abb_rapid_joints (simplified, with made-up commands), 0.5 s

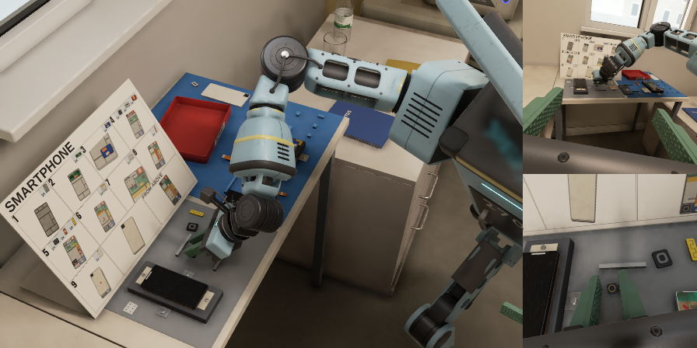R joints -35 124 41 108 -134 74 120, 564 -475 31, 41 -58 -70, -82 -58 0, 22. L joints 54 29 -2 135 -81 68 -29, 411 107 252, 17 -98 -7, -98 -16 -9, 110. Torso joints 316. Base. Camera 986 257 1081, -45 -54 -71, -76 65 -1
T_ROB_R: MoveAbsJ [-35.1,123.7,40.9,107.7,-133.7,74.1,120.4], v10, fine, tool0;
T_ROB_R: g_MoveTo 21.6;
T_ROB_L: MoveAbsJ [54.0,28.7,-1.8,134.5,-81.1,68.3,-29.5], v10, fine, tool0;
T_ROB_L: g_MoveTo 110.0;
Set_torso [316.4];
Set_base [0.0,0.0,0.0];

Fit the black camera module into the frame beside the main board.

T_ROB_R: MoveAbsJ [-37.8,125.1,40.8,105.8,-134.4,72.9,122.7], v40, fine, tool0;
T_ROB_L: MoveAbsJ [54.1,28.7,-1.8,134.5,-81.1,68.3,-29.5], v10, fine, tool0;
Set_base [0.1,0.1,0.0];
